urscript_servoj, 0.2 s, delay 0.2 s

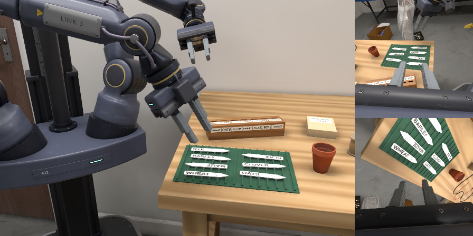R joints -35 52 17 72 -25 46 49, 483 227 128, 22 43 -88, -21 90 39, 32. L joints 39 -33 -34 124 37 75 56, 222 376 222, 81 -33 -50, -47 -85 -21, 32. Torso joints 423. Camera 995 -60 394, -84 39 -37, 43 90 -2
servoj([-0.6181, 0.9045, 0.2937, 1.2539, -0.4383, 0.8106, 0.8484]) # right
rq_move(182) # right
servoj([0.6819, -0.5724, -0.5872, 2.1693, 0.6541, 1.3127, 0.9831]) # left
rq_move(181) # left
set_torso([0.423])

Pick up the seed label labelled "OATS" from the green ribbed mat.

servoj([-0.6914, 0.9819, 0.2709, 1.2204, -0.5791, 0.7134, 0.7022]) # right
servoj([0.6739, -0.5824, -0.6188, 2.2090, 0.6816, 1.2836, 0.9403]) # left
